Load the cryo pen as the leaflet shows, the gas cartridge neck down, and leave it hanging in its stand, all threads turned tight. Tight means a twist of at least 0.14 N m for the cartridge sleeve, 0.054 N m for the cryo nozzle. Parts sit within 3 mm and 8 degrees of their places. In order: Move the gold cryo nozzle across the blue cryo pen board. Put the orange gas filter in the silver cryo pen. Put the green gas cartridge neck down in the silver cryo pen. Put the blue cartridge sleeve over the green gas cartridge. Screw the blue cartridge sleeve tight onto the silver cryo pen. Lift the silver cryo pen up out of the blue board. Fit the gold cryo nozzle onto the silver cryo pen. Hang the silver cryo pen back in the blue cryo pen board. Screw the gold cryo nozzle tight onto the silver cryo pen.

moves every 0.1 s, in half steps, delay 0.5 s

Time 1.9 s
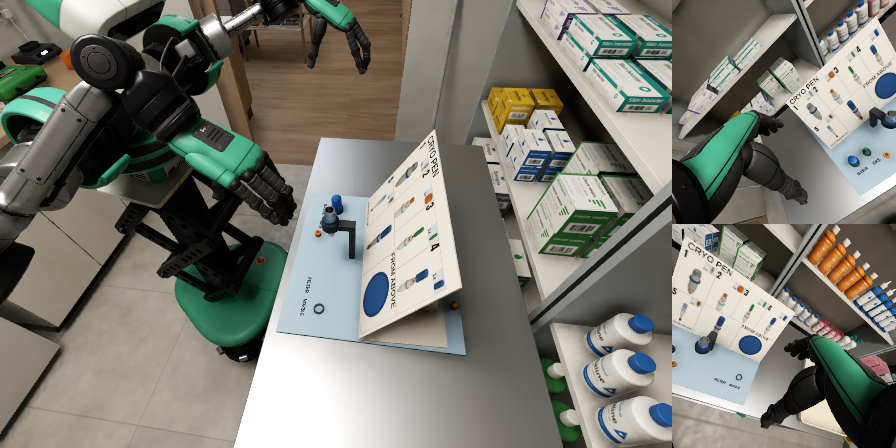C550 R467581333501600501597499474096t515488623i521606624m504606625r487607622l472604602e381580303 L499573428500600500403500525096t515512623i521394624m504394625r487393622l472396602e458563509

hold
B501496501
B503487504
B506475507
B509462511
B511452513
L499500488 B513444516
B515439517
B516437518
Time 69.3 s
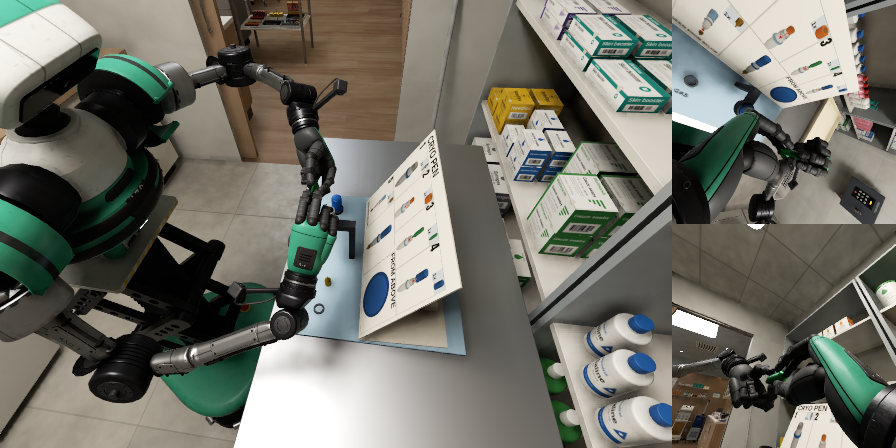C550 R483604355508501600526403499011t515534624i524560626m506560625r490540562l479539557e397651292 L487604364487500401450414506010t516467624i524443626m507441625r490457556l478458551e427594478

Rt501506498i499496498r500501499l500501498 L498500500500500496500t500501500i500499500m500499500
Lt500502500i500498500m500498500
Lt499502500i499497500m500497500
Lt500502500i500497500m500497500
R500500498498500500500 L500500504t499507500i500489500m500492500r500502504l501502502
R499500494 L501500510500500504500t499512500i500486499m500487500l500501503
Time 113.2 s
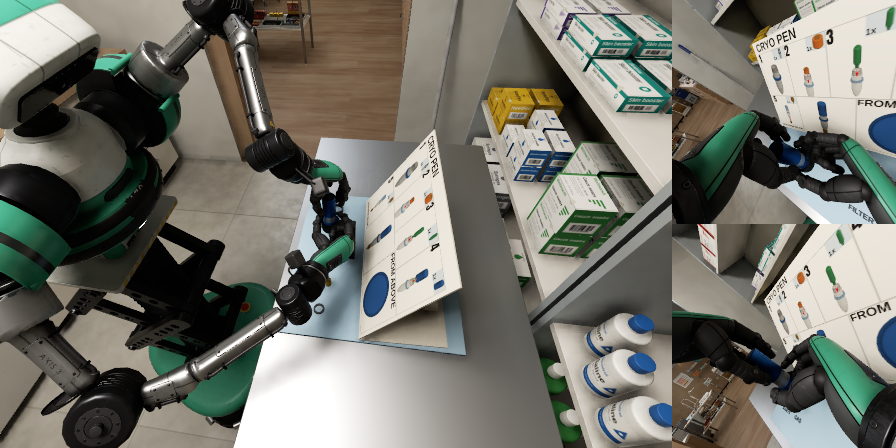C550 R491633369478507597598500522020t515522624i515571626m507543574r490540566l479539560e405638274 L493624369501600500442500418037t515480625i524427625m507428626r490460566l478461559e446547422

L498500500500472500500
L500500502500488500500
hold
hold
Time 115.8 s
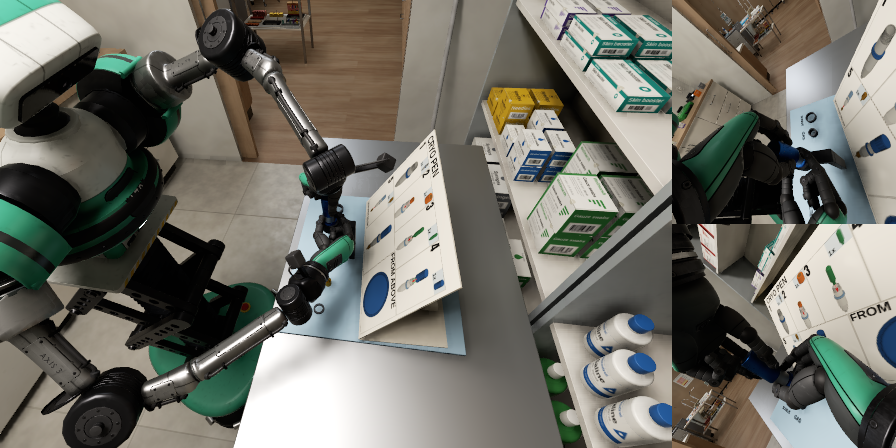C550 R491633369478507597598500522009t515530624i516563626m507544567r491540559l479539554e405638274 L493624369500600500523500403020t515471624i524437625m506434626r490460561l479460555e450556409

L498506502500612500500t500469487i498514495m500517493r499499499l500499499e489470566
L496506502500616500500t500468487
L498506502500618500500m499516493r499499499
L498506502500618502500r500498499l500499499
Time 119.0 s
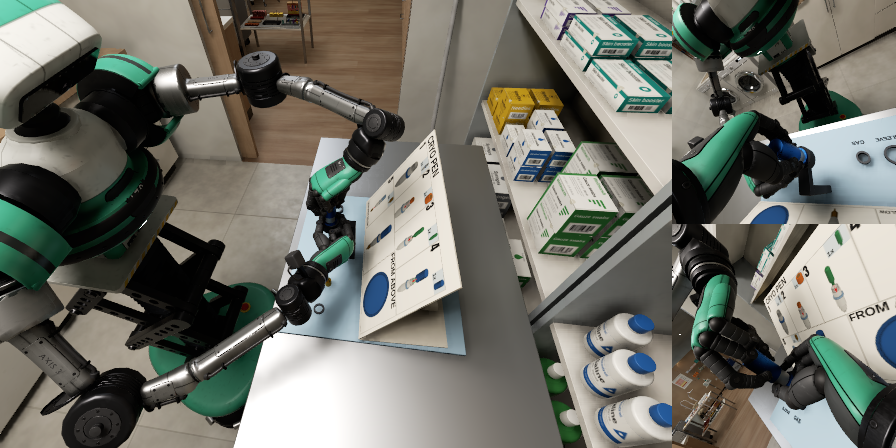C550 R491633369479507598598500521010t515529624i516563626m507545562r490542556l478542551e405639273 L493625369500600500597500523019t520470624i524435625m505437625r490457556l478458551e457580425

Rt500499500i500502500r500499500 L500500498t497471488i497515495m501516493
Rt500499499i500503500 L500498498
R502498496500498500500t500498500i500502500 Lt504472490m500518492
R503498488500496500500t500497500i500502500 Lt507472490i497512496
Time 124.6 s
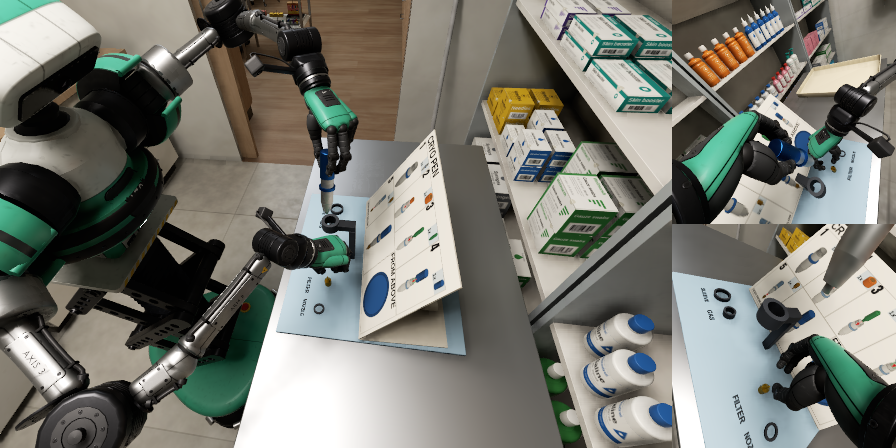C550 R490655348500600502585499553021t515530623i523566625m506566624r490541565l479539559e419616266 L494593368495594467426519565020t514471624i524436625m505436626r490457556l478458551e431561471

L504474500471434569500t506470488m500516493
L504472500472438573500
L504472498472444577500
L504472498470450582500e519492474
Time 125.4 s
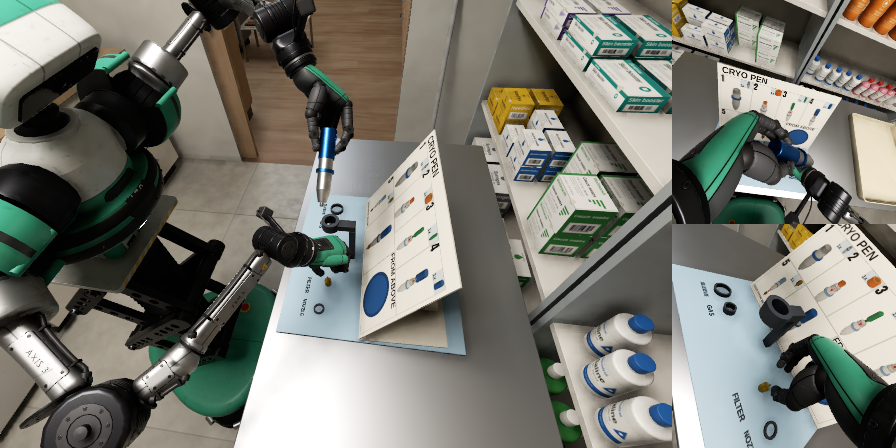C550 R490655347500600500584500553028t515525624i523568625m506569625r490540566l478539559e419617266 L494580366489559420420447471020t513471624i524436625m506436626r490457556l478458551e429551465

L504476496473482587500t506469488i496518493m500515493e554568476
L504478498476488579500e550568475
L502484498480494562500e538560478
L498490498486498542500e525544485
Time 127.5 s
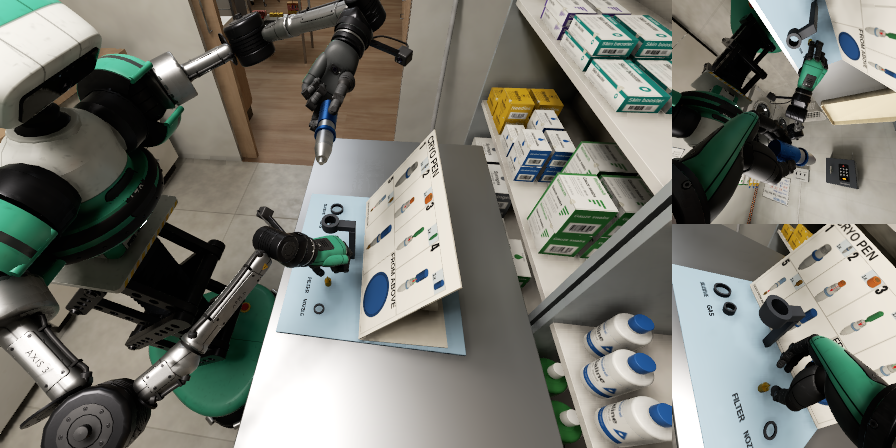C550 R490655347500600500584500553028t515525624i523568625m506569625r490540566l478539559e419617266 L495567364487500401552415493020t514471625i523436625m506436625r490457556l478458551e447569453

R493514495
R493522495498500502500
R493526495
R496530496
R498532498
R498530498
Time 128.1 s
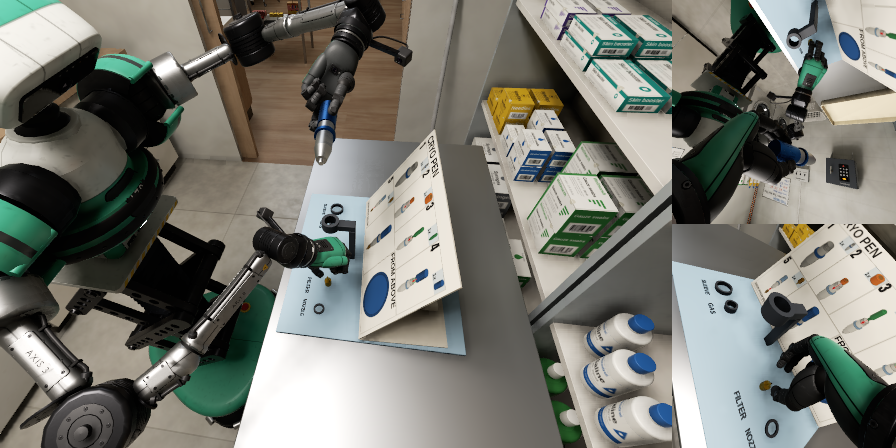C550 R489657347499600500584501554028t515525624i523568625m506569625r490540566l478539559e419617266 L495567364487500401552415493020t514471625i523436625m506436625r490457556l478458551e447569453

R498526498
R500518500
R500510500
R498504500
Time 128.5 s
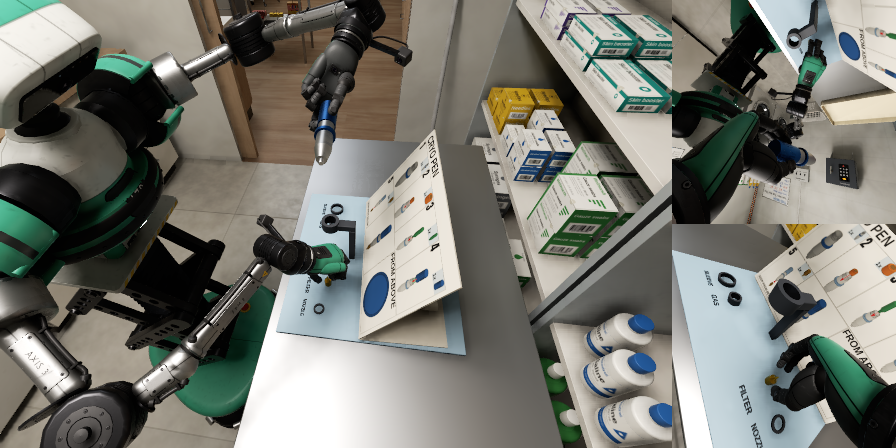C550 R488662346498600499584502553028t515525624i523568625m506569625r490540566l478539559e417619266 L495567364487500401552415493020t514471625i523436625m506436625r490457556l478458551e447569453

hold
hold
R500500500
hold
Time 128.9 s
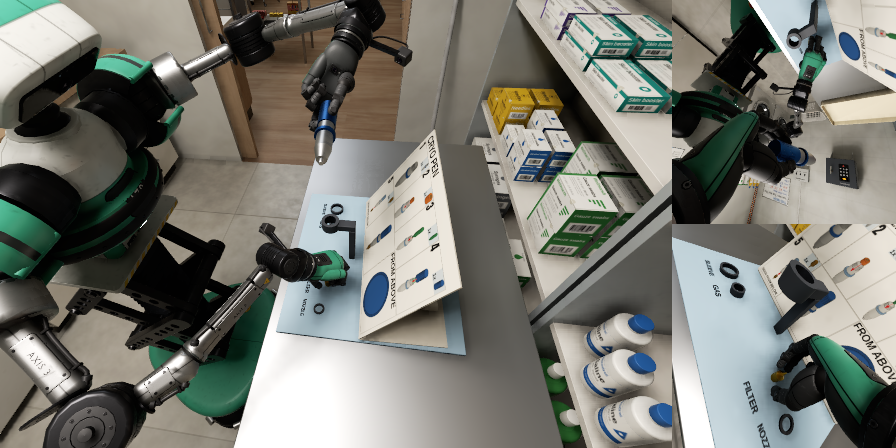C550 R488667346498600499584502554028t515525624i523568625m506569625r490540566l478539559e417621266 L495567364487500401552415493020t514471625i523436625m506436625r490457556l478458551e447569453

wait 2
R500498500t500506500i500495500m500496500
R502498502
Ri500495500m500495500
Rt500505500i500494500m500495500
Rt500504500i500495500m500496500
Rt500504500i500494500m500495500
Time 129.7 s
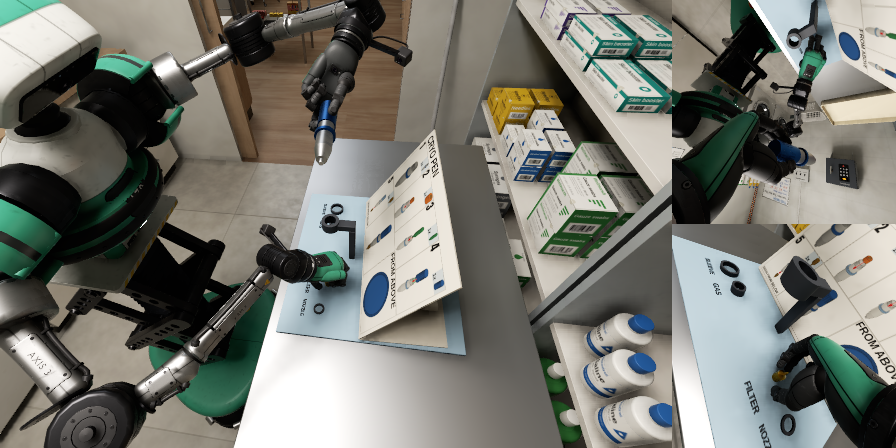C550 R488668346498600499584502553028t515525624i523568625m506569625r490540566l478539559e416621266 L495567364487500401552415493020t514471625i523436625m506436625r490457556l478458551e447569453

Rm500495500
Rt500500499i500499499
Ri500500499m500495500
Rm500495500
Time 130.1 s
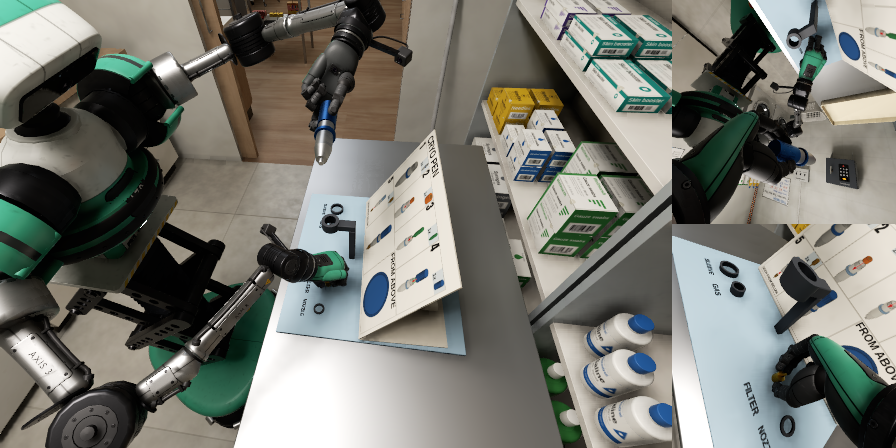C550 R489668346498600499584502554015t515532624i523561626m506563625r490540566l478539559e417621266 L495567364487500401552415493020t514471625i523436625m506436625r490457556l478458551e447569453

Rt500501500i500499500m501500500
Rt500507499i499497500m500500499r500500499
Rt501511498i499495499m500498498r500500497l501500497
Rt501510497
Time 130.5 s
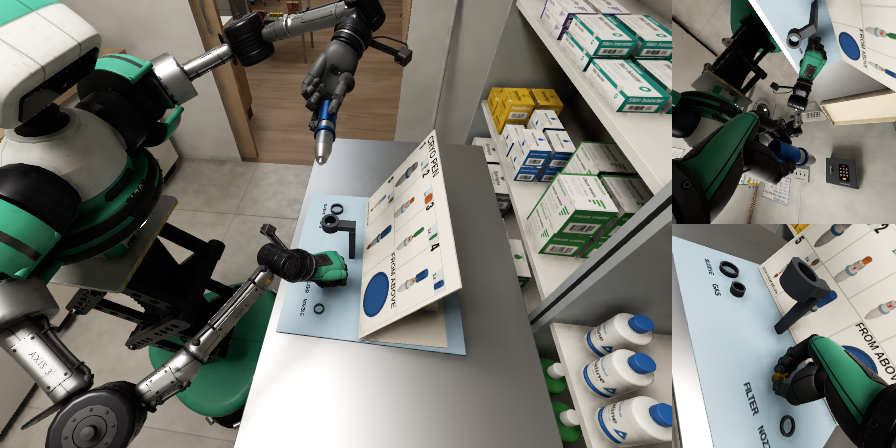C550 R489668346498600499584502554011t515532625i524559626m506558625r490540566l478539559e417621266 L495567364487500401552415493020t514471625i523436625m506436625r490457556l478458551e447569453

Ri499494498m500495498r500500497
Rr500500497l501500498
Rt501508498l500500498
R500494500r500500497l500500498
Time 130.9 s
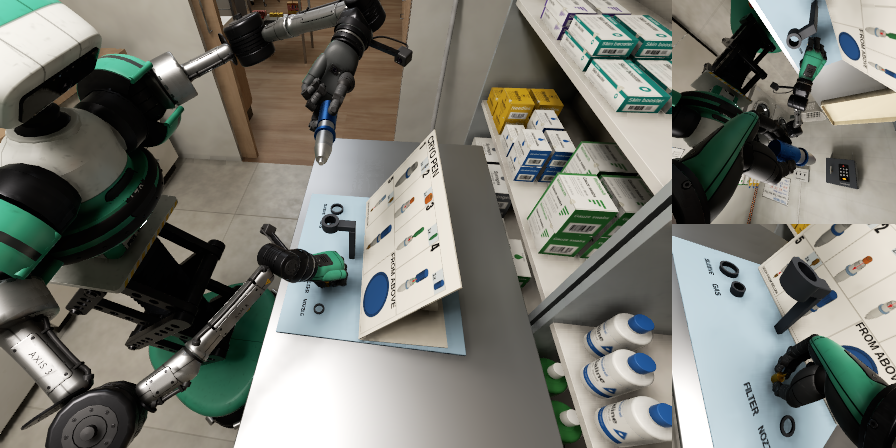C550 R489668346498600499584502553010t515533624i524559626m506557625r490541565l478539559e417621266 L495567364487500401552415493020t514471625i523436625m506436625r490457556l478458551e447569453

R500486500t501509498r500500497l500500498
R500474498502496500500
R500462496506494499500r500501497l500501498
R501448492514488497500e494478477
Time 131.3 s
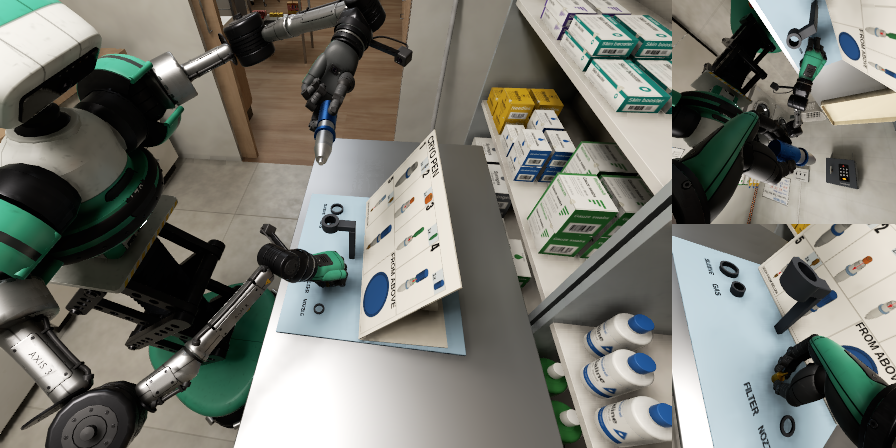C550 R489668346498600499584502553008t515534624i524558626m506556625r490540562l479540556e417621266 L495567364487500401552415493020t514471625i523436625m506436625r490457556l478458551e447569453

R503438488522480496500
R502428482529472493500t501510497i499494498r500501499l500501499
R502420478537466488500t501511497i499493498l500501499 Li498518493m500514494
R503416474544460483500t502512496m500495498r500501499
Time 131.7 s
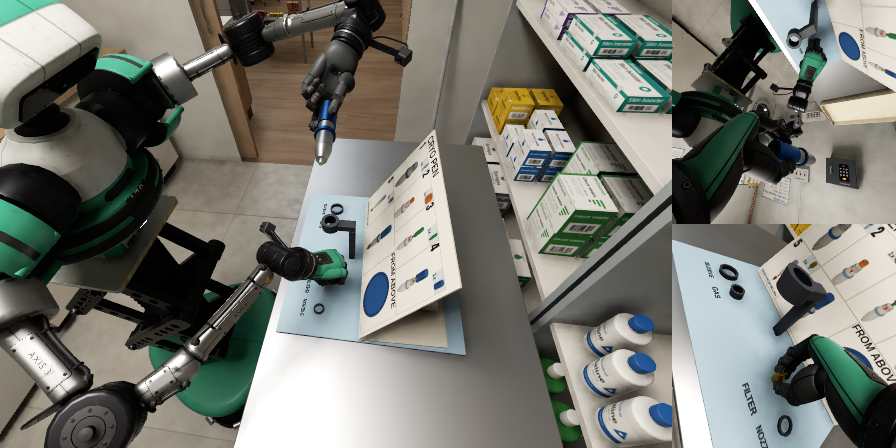C550 R489664346498600500584501555008t515534624i524558626m506556625r490540559l479540553e417619265 L495567364487500401552415493020t514471625i523436625m506436625r490457556l478458551e447569453

R505414469550456479500t502513496i499492497r499501499
R507414467553456470500
R505416467553456466500
R503420470554458462500r500501500
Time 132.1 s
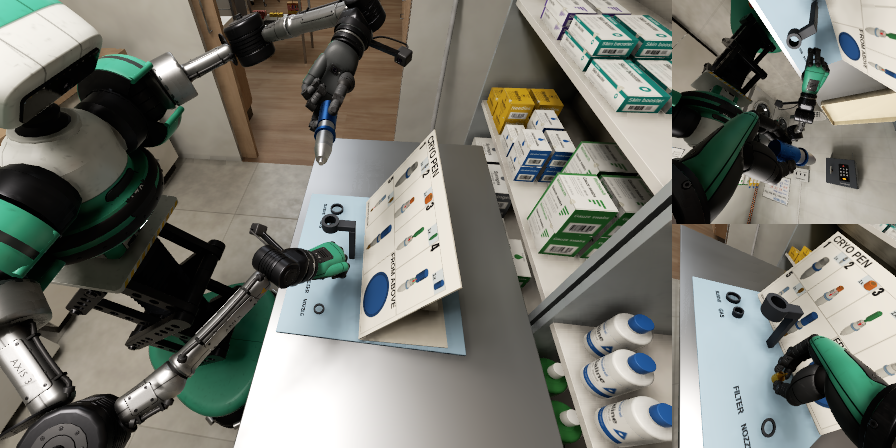C550 R489651344501599517573488567008t515534624i524558626m506556625r490541557l478541552e412615258 L495567364487500401552415493020t514471625i523436625m506436625r490457556l478458551e447569453

R503420472554460458500
R503420474553464454500
R503420476553466450500
R502422478553472446500
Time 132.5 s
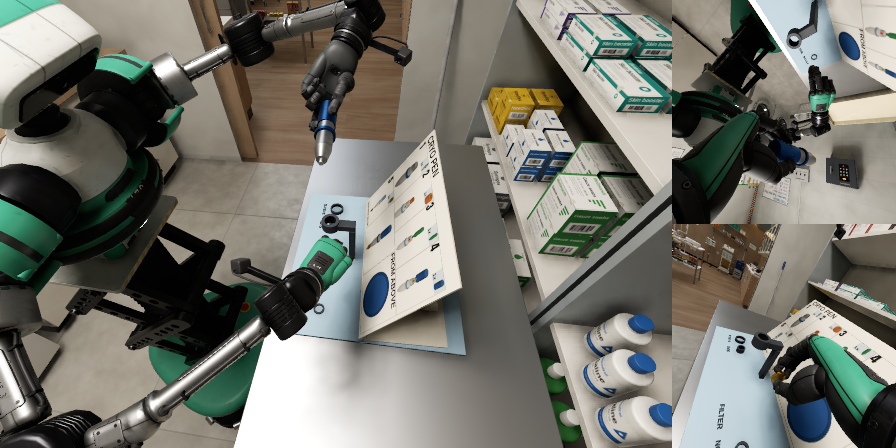C550 R490632340506585552544451575007t515534624i525558625m507556625r490542556l478542551e407619256 L495567364487500401552415493020t514471625i524436625m507436626r490457556l478458551e447569453

R502420478552476444500e550514573
R502420480552482444500e555510587
R502420482552486442500e557496584
R503426486548492445500
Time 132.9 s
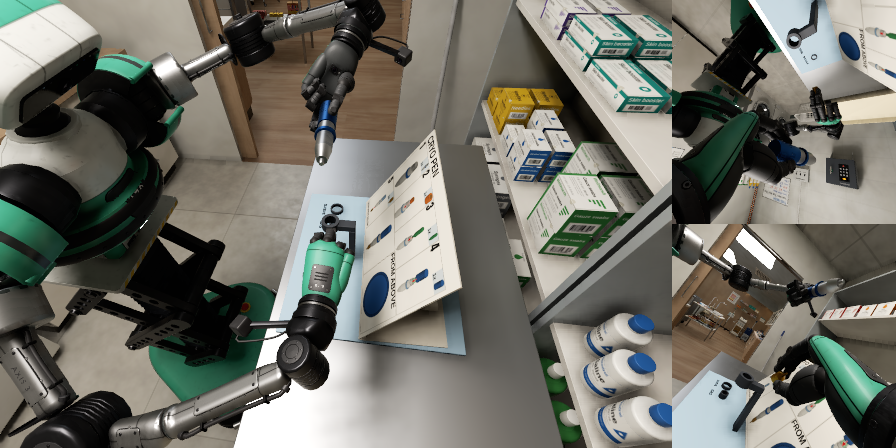C550 R491613335510556582504417556007t515534624i525558625m507556625r490543556l478542551e411628266 L495567364487501401552415493020t514471625i524436625m507436626r490457556l478458551e447569453

R505426489547496447500
R504434496541500453500
R502444500534504462500
R502456504525504473500t502510497i498493498
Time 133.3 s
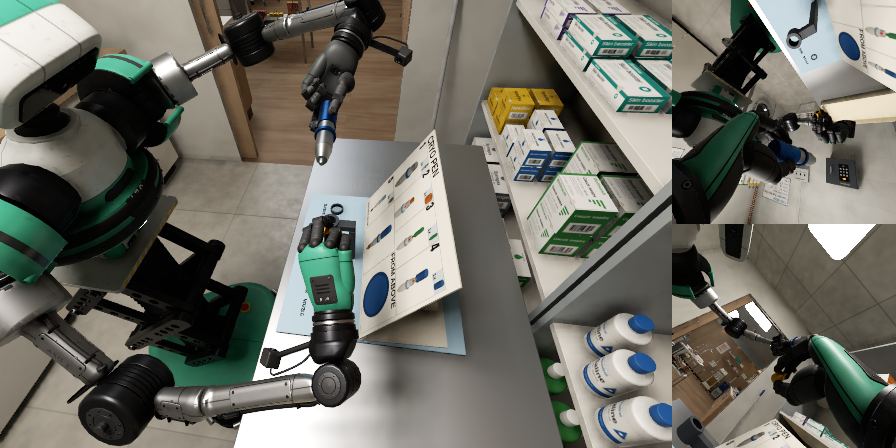C550 R492594330511516598461410519007t515534624i525558625m507556625r490543556l478542551e422629282 L495567364487501401552415493020t514471625i524436625m507436626r490457556l478458551e447569453

R501466506518504480500t502508497i498494498m499496498
R501480506511502489500
R501490506506500495500t502509498m499497499
R500496504502500498500
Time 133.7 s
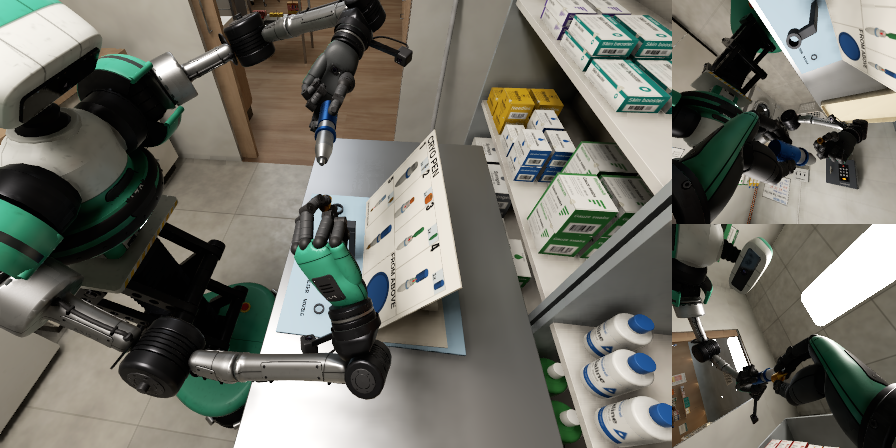C550 R493578327508480598430429492007t515534624i525558625m507556625r490543556l478542551e430623292 L495567364487500401552415493020t514471625i524436625m507436626r490457556l478458551e447569453

hold
hold
R498498500
hold
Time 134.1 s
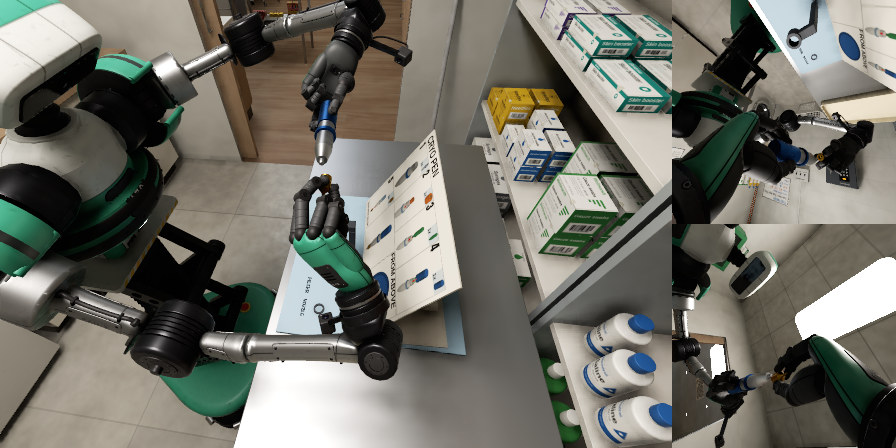C550 R493571328507468594422439485008t516534624i524558626m506555625r490543556l478542551e433620295 L495567364487500401552415493020t514471625i524436625m507436626r490457556l478458551e447569453

hold
hold
hold
R496498502500498500500
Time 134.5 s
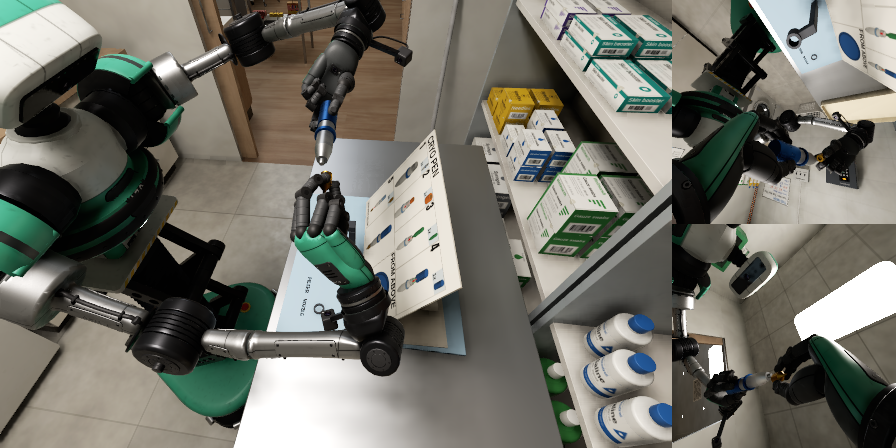C550 R493571329507467594422440485008t516534625i524558626m506555625r490543556l478542551e433620295 L495567364487500401552415493020t514471625i524436625m507436626r490457556l478458551e447569453

R494498505500496498500
R493496507500496498500t500509497m500498499
R495496509498496498500
R495496509498496498500
R495494509
R497496506500498500500 Lt506469488i497519493
R499496506
R500494504
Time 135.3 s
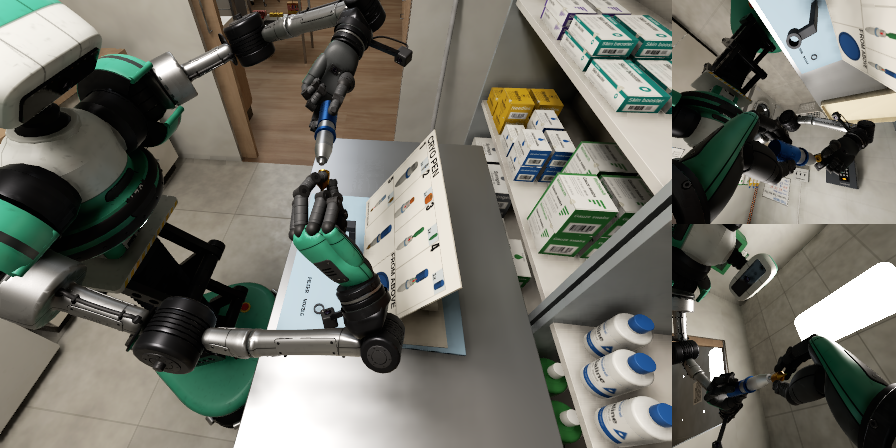C550 R492571330505467594421441483008t515534624i524558626m506555625r490543556l478542551e433620296 L495567364487500401552415493020t514471625i524436625m507436626r490457556l478458551e447569453

R498494504498500500500
R498494504494500501500
R498494502488500501500
R500492500484500502500
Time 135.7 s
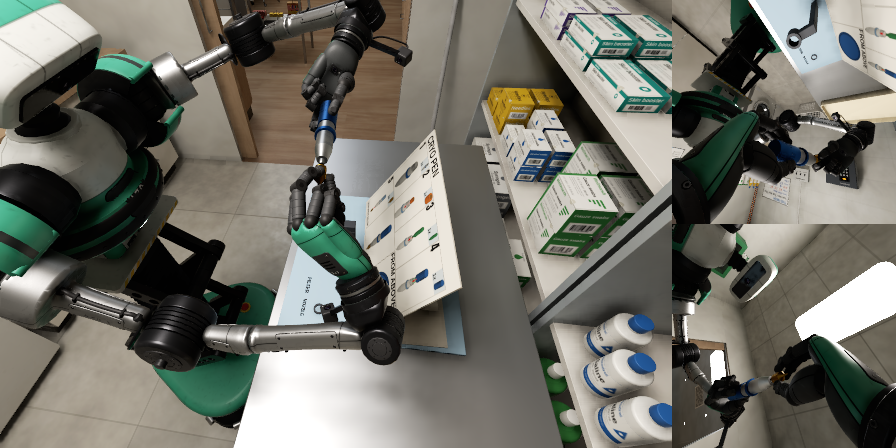C550 R491570331502468595421441482008t515534624i524558626m506555625r490543556l478542551e433620297 L495567364487500401552415493020t515471625i524436625m507436625r490457556l478458551e447569453

R500492500478500502500
R500492500476500501500
R498492502476500501500
R498492504480500502500
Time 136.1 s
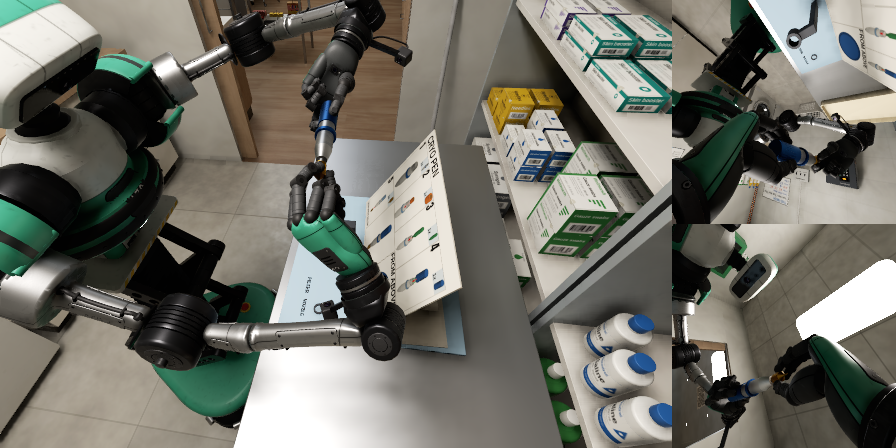C550 R491569332502471596422440484008t515534624i524558626m506555625r490543556l478542551e434619296 L495567364487500401552415493020t516471625i524436625m507436625r490457556l478458551e447569453

R498494504484500502500
R498494502490500501500
hold
R500498502498500500500e499494494
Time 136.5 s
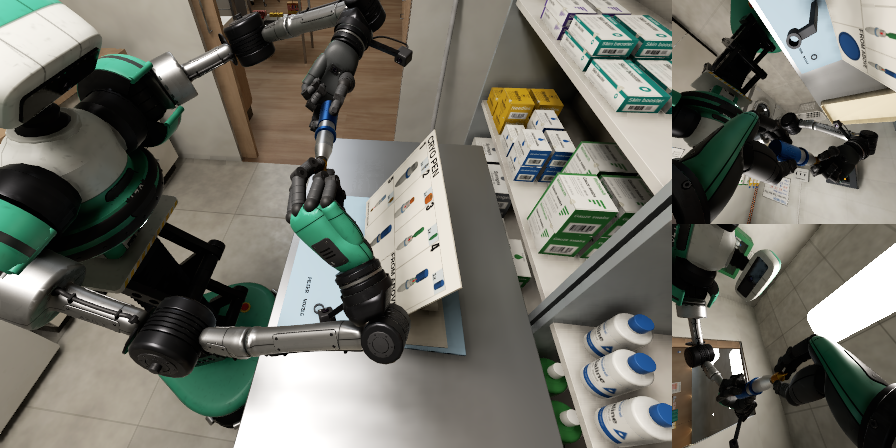C550 R492568332503486599422438494008t515534624i524558626m506555625r490543556l478542551e435615293 L495567364487500401552415493020t516471625i524436625m507436625r490457556l478458551e447569453

Re499494494 Lt503469488m499513495
hold
R498500502
hold
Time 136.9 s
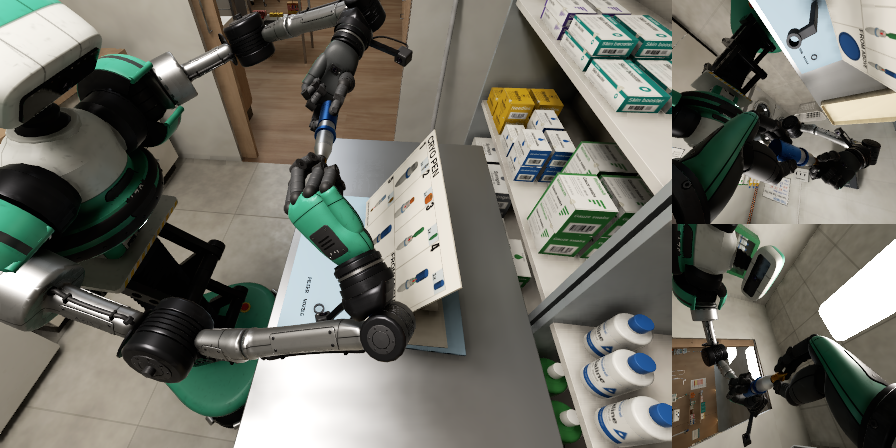C550 R491568333503497600423436500007t515534624i524558626m506555625r490543556l478542551e435613291 L495567364487500401552415493020t516471625i524436625m507436625r490457556l478458551e447569453

hold
R502498502502500518500t502511497i498492497m500497499 L500498498498502482500
R506500499502500538500t502513496 L504498498496502460500
R512502499505500562500 L512498497493502436500
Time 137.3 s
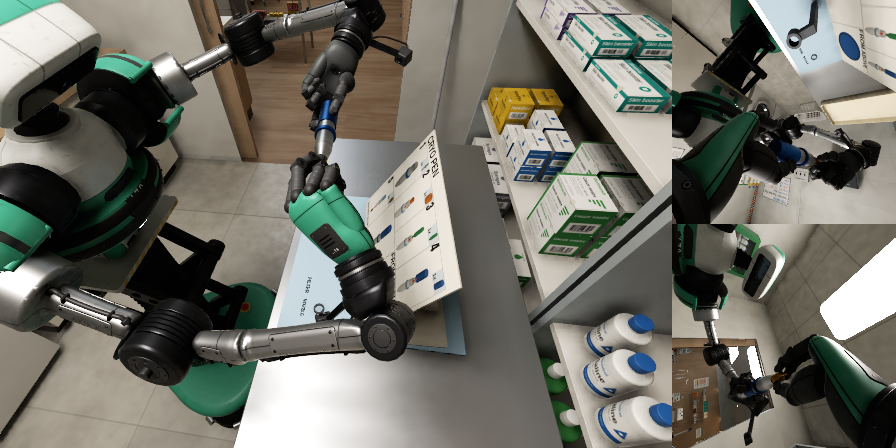C550 R492568333503497600423436501007t515534624i524558626m506555625r490543556l478542551e435612290 L495567364487500401552415493020t515471625i524436625m506436626r490457556l478458551e447569453

R520500498506500580500 L520498496491500418500
R526502495507500590500t502511497 L526498495493500410500
R530502495507500590500t502512496e457560488 L530498497492500408500
R532502495507500590500m500496498e459552492 L534498496490502409500e476514537
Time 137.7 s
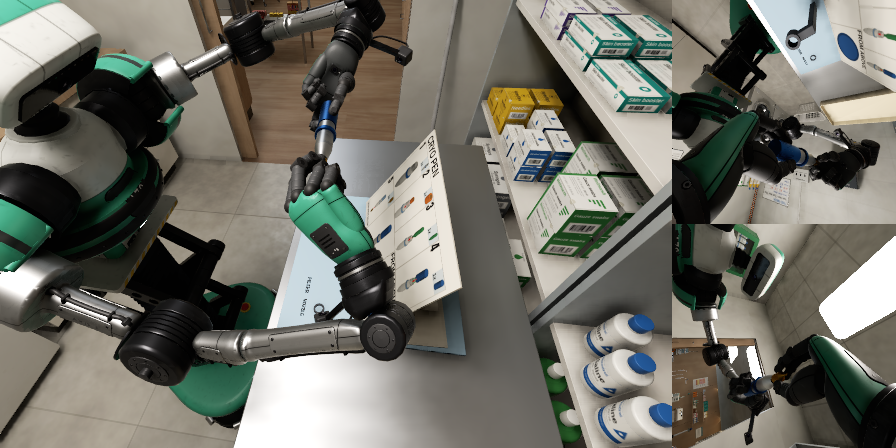C550 R492568333503497600429430500007t515534624i524558625m506555625r490543556l478542551e434615290 L496567364487501401545411493020t515471625i524436625m506436626r490457556l478458551e446569455

R533500492507502590500e460540480 L534498496488502409500
R533498492507502590500e457522454 L534498496488500407500
R529500493507502590500e461502432 L532500497488500407500
R527498493507500590500e462476411 L530498497488500409500
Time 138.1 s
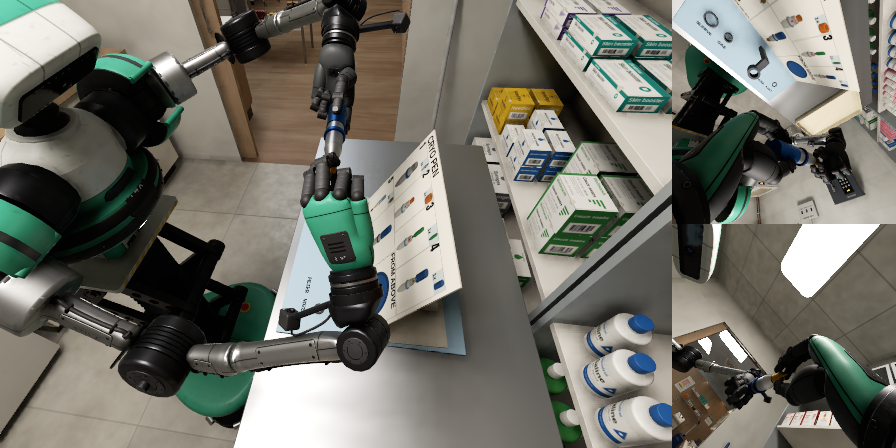C550 R496568333505497600478403498007t515534624i524558625m506555625r490543556l478542551e426627288 L501567363487503401489401498020t515471625i524436625m506436626r490457556l478458551e441571462

R524496495507500588500e467444395 L528498497486500409500
R518494498507500586500e470410387 L524496499487502411500
R514494501507500584500e475382392 L518498498487502413500
R508494501508498580500e479366412 L512498497487502417500
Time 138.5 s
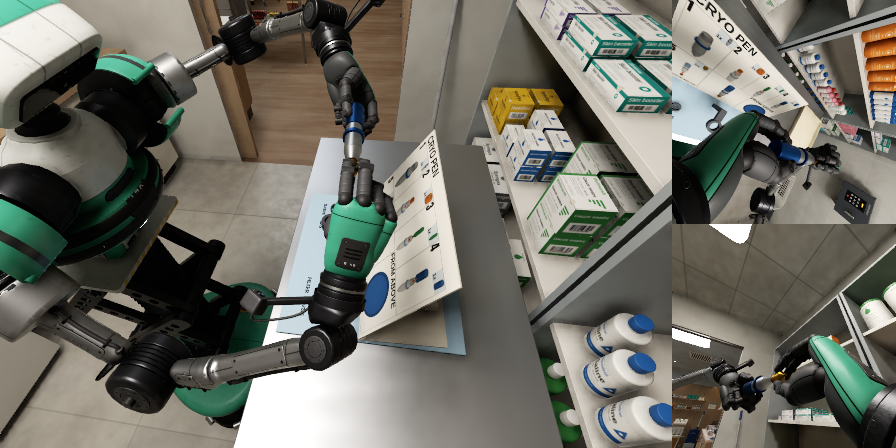C550 R504568332508498600541409495007t515534624i524558625m506555625r490543556l478542551e418632280 L508567362488504401430429505020t515471625i524436625m506436626r490457556l478458551e438576469

R504496502508498576500e481366436 L508500497488502421500
R498494504506498578500 L504498498488502421500
R494496505507498582500 L500500500487502419500
R490496505507500586500 L496500500487502415500
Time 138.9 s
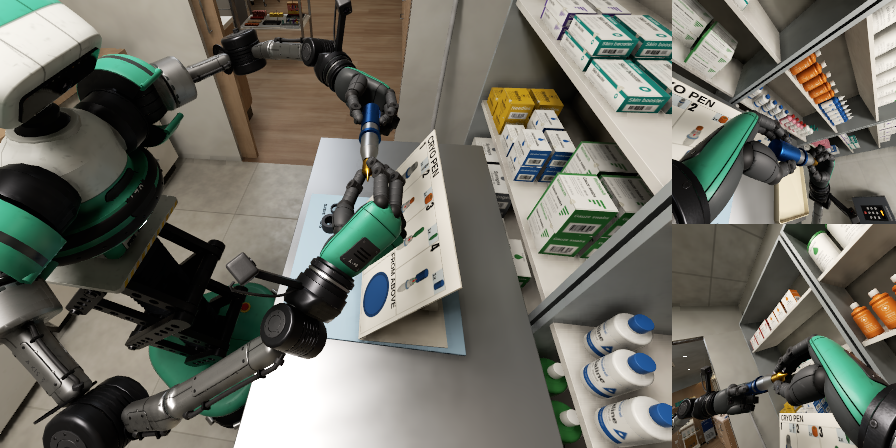C550 R508568332508499600588453492007t515534624i524557625m506555625r490543556l478542551e412615258 L514567362489504401401487510020t515471625i524436625m506436626r490457556l478458551e437588470

R486496505507500588500 L490500503487502411500e504594367
R481496506509500590500 L484498502486502409500e509552380
R475496507509498590500 L478498502486502407500e516516402
R471496507509498590500 L472498503486504407500e524490421
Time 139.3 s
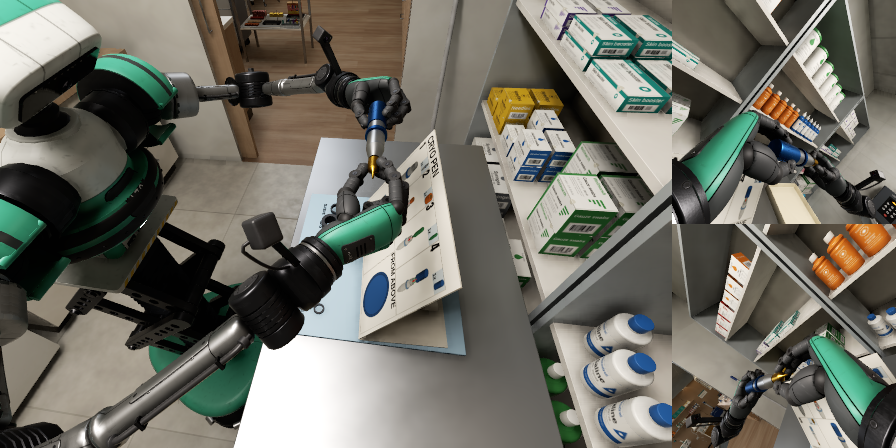C550 R510568332509499600599508491007t514534624i524557625m506555625r490543556l478542551e409590248 L515567362489503401411544511020t515471625i524436625m506436626r490457556l478458551e439617456

R469496507509498590500 L466496504488504407500
R465498508509500590500 L462496504488504409500
R463496508511498589500 L460496502490504407500
R463496508511498589500 L460496502490504407500
